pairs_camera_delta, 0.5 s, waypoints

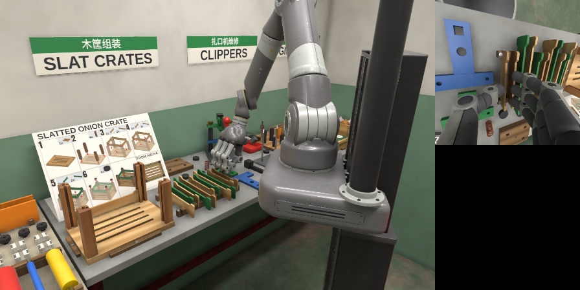R 33 88 1201, -29 95 8, -70 -15 -70, 12, tips 0 -19 176, 30 16 178, 0 17 178, -30 16 178. Base. Camera 570, 0 -94 -34

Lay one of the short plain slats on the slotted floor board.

position x=+0 y=+27 z=+10 rotation rx=+0.3 ry=+0.2 rz=-0.7 grip=+1 thumb thumb_x=+0 thumb_y=+0 thumb_z=+0 index index_x=+0 index_y=+1 index_z=+0 middle middle_x=+0 middle_y=+0 middle_z=+0 ring ring_x=+0 ring_y=+1 ring_z=+0 | base forward=+0 left=+0 turn_left=+0.0
